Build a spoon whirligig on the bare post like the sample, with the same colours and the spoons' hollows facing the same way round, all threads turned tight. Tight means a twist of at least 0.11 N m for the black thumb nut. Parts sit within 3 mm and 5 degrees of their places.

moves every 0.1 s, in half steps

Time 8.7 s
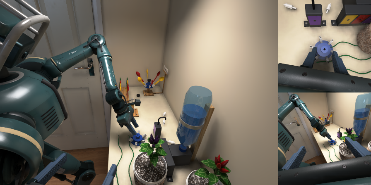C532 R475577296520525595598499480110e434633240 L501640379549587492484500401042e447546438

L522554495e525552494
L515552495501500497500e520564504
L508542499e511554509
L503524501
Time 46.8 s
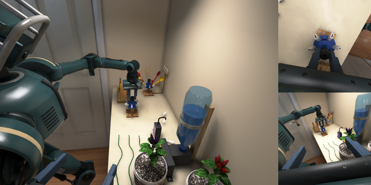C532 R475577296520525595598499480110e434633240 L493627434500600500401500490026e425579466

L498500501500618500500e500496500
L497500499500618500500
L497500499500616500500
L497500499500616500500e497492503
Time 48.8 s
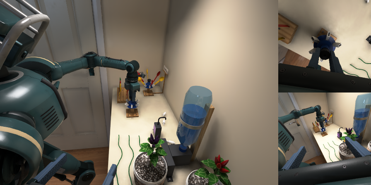C532 R475577296520525595598499480110e434633241 L493627434501600500538500408026e425577466

L501500504500608500500
L501500502500568500500
L501500502502524499500
Le502494499
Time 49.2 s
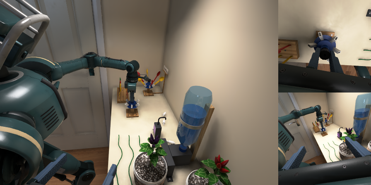C532 R475577296520525595598499480110e434633241 L493627434501600500498500400026e425578466

hold
hold
L501500502500500500510
hold
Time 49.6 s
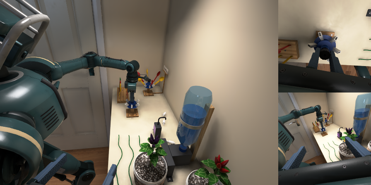C532 R475577296520525595598499480110e434633241 L493627434501600500498500400031e424577466

hold
hold
L500500500502492499500
L500500500500450500500
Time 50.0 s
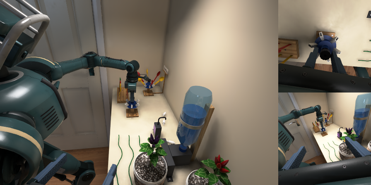C532 R475577296520525595598499480110e434633241 L493627434501600501505501400036e424577466

L500500500500406500500
L500502500500388500500e502498499
L499500498500384500500
L500498500500382500500
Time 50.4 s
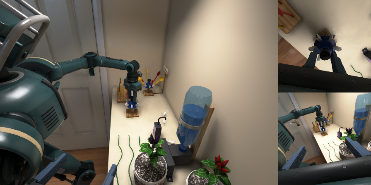C532 R475577296520525595598499480110e434633240 L493627434500600501578500437036e425577466

L500500500500384500500
L500502500500382500500e500500500
L500500500500384500500
L500498500500384500500
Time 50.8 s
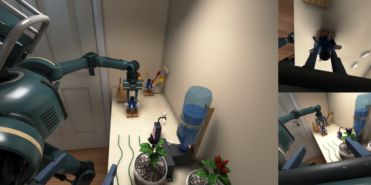C532 R475577296520525595598499480110e434633240 L493627434500600500598500520036e425578466

L500500500500384500500e500500500
L500502500500384500500
L500500500500382500500
L500500500500382500500e500502500
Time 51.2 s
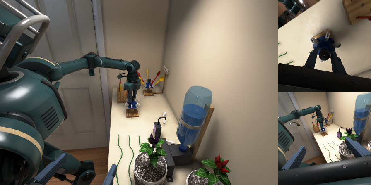C532 R475577296520525595598499480110e434633240 L493628434500600500556500583036e425578466

L500500500500384500500
L500500500500382500500
L500500500500382500500e500500500
L500500500499382498500
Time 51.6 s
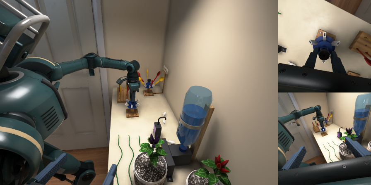C532 R475577296520525595598499480110e434633240 L493627434500600500461500592036e425579466

L500500500499386498500
L498502501500384500500e502500499
L500500500500382500500
L500498500500382500500
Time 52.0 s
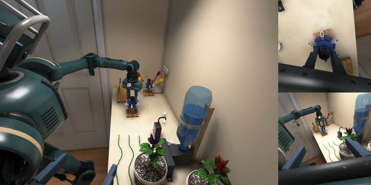C532 R475577296520525595598499480110e434633240 L493628434501600500404500528036e425579466

L500500500500384500500
L500500500499384498500e502498499
L500500500499392498486
L500500500500432500500
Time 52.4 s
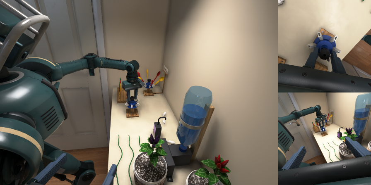C532 R475577296520525595598499480110e434633240 L493628434501600500414501449031e424579466

hold
hold
L500500500500508500500
L500500500500548500494
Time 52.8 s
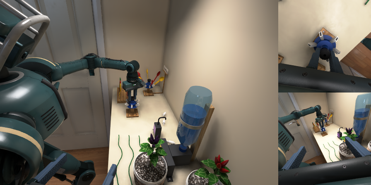C532 R475577296520525595598499480110e434633240 L493628434500600500412501452026e425580466

L500500500500594500500
L499500498500614500500e500496500
L499500498500616500500
L497500499500616500500
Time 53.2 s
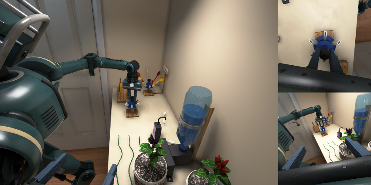C532 R475577296520525595598499480110e434633241 L493628434501600500406501534026e425579466

L497500499501618502500e502496499
L497500499501616502500
L496500499501616502500
L496500499501616502500e502496499
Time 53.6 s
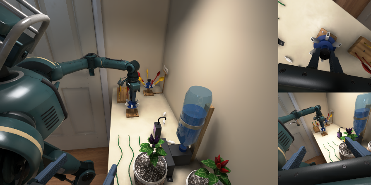C532 R475577296520525595598499480110e434633241 L494628434501600500466501594026e425579466

L496500501503618501500
L494500502503618501500
L494500502503616501500e500496500
L494500502503616501500
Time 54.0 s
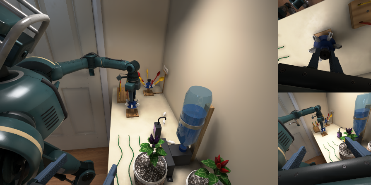C532 R475577296520525595598499480110e434633241 L494628434501600500552500586026e425578466

L495500504503616501500
L495500504503616501500e497492503
L497500505502616499500
L497500505502616499500
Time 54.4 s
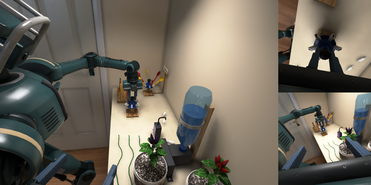C532 R475577296520525595598499480110e435633240 L493628433500600500599500514026e425578466

L497500505502616499500
L497500505502616499500e500496500
L499500504502618499500
L499500503500618500500
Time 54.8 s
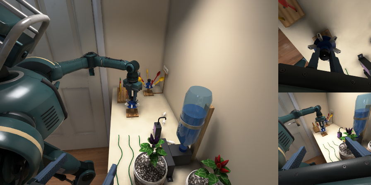C532 R475577296520525595598499480110e434633241 L493628434501600500582499442027e425577466

L496500501501618502504e500498500
L496500501500618500500
L496502501500612500500
L499502503501568502500
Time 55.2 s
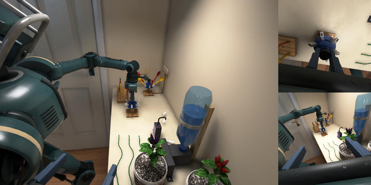C532 R475577296520525595598499480110e434633241 L493628434501600500509500400027e424577466

L499502503501526502500
L499500503500506500500
hold
L499500503500500500514
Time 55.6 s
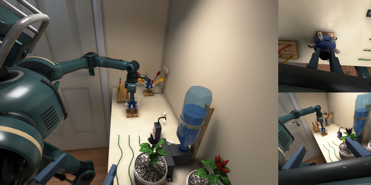C532 R475577296520525595598499480110e434633241 L493628434501600500498500400026e425578466

hold
hold
hold
L500496500
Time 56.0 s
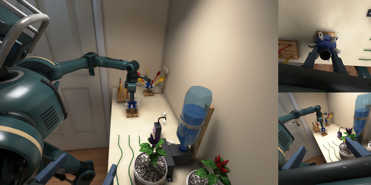C532 R475577296520525595598499480110e434633241 L493628434501600500498500400040e424578466

L500472500500498500500
L499448503500494500496e503472501
L495452518499476503500
L488474535495454506500
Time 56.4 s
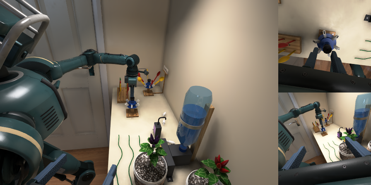C532 R475577296520525595598499480110e434633241 L492619437499600499511499401036e424574466

L487492544495442506500
L487502546495440506500
L487504544495440506500
L487504546495440506500
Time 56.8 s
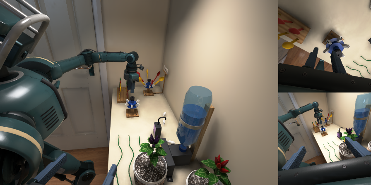C532 R475577296520525595598499480110e434633241 L489619447497600494554497416036e419574469

L487504546494442506500e478498511
L487506546494440506500e478498511
L487504546495440506500e480502509
L487504546495440506500e480502509
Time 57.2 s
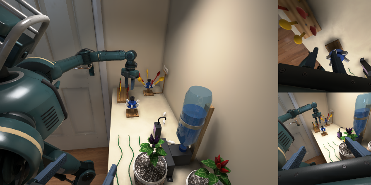C532 R475577296520525595598499480110e434633240 L487620456496599489583497444036e415574471

L489504543495442506500
L489506545495440506500
L489504545495442506500
L489504543495444506500
